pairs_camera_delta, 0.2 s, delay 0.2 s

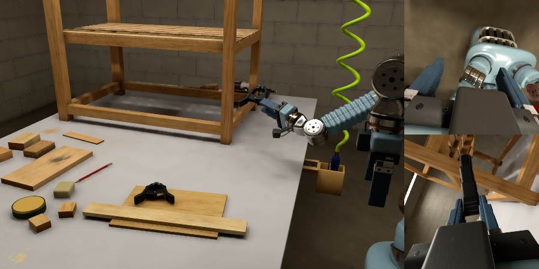R 230 -105 1388, -64 -44 63, 28 63 72, 27. L 342 104 755, -1 93 37, 32 -35 88, 94. Camera 623, 1 -93 -37

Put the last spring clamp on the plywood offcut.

R: position x=-54 y=+54 z=-80 rotation rx=-11.0 ry=-4.0 rz=-4.5 grip=-27 | L: position x=+0 y=+0 z=+0 rotation rx=+0.1 ry=+0.0 rz=+0.0
